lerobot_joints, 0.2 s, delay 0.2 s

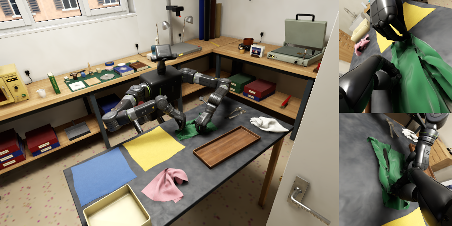R joints 94 58 -71 128 86 -67 17, 416 -129 45, -1 0 -100, 58 81 -1, 0, tips 13 48 124, 22 51 126, 4 48 126, -13 47 122, -28 49 109. L joints 95 22 -79 85 102 -66 -29, 510 -39 14, 0 -1 -100, 0 100 -1, 0, tips 16 -48 122, 24 -51 124, 7 -49 124, -10 -43 56, -22 -42 51. Torso joints 176. Base. Camera 1252 -754 823, -70 46 -54, 59 80 -8
{"right_j1.pos": 94.0, "right_j2.pos": 58.1, "right_j3.pos": -71.4, "right_j4.pos": 128.0, "right_j5.pos": 86.2, "right_j6.pos": -67.3, "right_j7.pos": 16.6, "right_grip.pos": 0, "right_thumb_x.pos": 12.9, "right_thumb_y.pos": 48.4, "right_thumb_z.pos": 123.8, "right_index_x.pos": 22.4, "right_index_y.pos": 50.6, "right_index_z.pos": 125.8, "right_middle_x.pos": 3.7, "right_middle_y.pos": 47.6, "right_middle_z.pos": 125.7, "right_ring_x.pos": -12.8, "right_ring_y.pos": 46.9, "right_ring_z.pos": 121.9, "right_little_x.pos": -27.7, "right_little_y.pos": 49.1, "right_little_z.pos": 108.9, "left_j1.pos": 95.0, "left_j2.pos": 21.5, "left_j3.pos": -78.7, "left_j4.pos": 85.4, "left_j5.pos": 102.0, "left_j6.pos": -65.8, "left_j7.pos": -29.4, "left_grip.pos": 0, "left_thumb_x.pos": 16.0, "left_thumb_y.pos": -48.3, "left_thumb_z.pos": 122.3, "left_index_x.pos": 24.4, "left_index_y.pos": -51.2, "left_index_z.pos": 124.5, "left_middle_x.pos": 6.5, "left_middle_y.pos": -48.8, "left_middle_z.pos": 124.0, "left_ring_x.pos": -10.2, "left_ring_y.pos": -43.4, "left_ring_z.pos": 55.9, "left_little_x.pos": -21.8, "left_little_y.pos": -42.0, "left_little_z.pos": 51.1, "t1.pos": 176.1, "forward.pos": 0.0, "left.pos": 0.0, "turn_left.pos": 0.0}

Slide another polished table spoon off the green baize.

{"right_j1.pos": 93.8, "right_j2.pos": 59.8, "right_j3.pos": -70.9, "right_j4.pos": 130.2, "right_j5.pos": 86.5, "right_j6.pos": -67.3, "right_j7.pos": 17.2, "right_grip.pos": 0, "right_thumb_x.pos": 19.9, "right_thumb_y.pos": 81.9, "right_thumb_z.pos": 105.7, "right_index_x.pos": 18.4, "right_index_y.pos": 28.3, "right_index_z.pos": 115.2, "right_middle_x.pos": 5.1, "right_middle_y.pos": 37.2, "right_middle_z.pos": 119.8, "right_ring_x.pos": -12.8, "right_ring_y.pos": 47.4, "right_ring_z.pos": 122.0, "right_little_x.pos": -27.8, "right_little_y.pos": 49.4, "right_little_z.pos": 108.9, "left_j1.pos": 94.6, "left_j2.pos": 21.5, "left_j3.pos": -79.1, "left_j4.pos": 85.4, "left_j5.pos": 101.5, "left_j6.pos": -65.6, "left_j7.pos": -29.5, "left_grip.pos": 0, "left_thumb_x.pos": 19.7, "left_thumb_y.pos": -75.3, "left_thumb_z.pos": 106.8, "left_index_x.pos": 19.9, "left_index_y.pos": -37.4, "left_index_z.pos": 117.9, "left_middle_x.pos": 4.2, "left_middle_y.pos": -35.6, "left_middle_z.pos": 115.7, "left_ring_x.pos": -10.6, "left_ring_y.pos": -42.9, "left_ring_z.pos": 56.4, "left_little_x.pos": -21.4, "left_little_y.pos": -41.9, "left_little_z.pos": 51.4, "t1.pos": 175.7, "forward.pos": -0.1, "left.pos": 0.0, "turn_left.pos": 0.0}
